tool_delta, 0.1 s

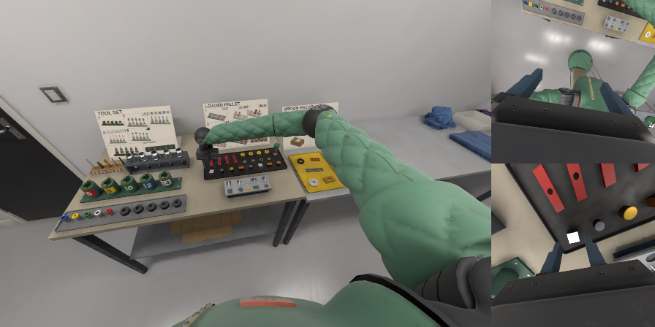R -194 675 638, 1 100 -1, 100 -1 -2, 43. L -316 -129 224, 0 100 0, 98 0 17, 110. Base. Head -10 45. Camera 740, 0 71 70, 100 -1 0

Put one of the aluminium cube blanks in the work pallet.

R500501499500500500500 L499502499500500500500 B500500500
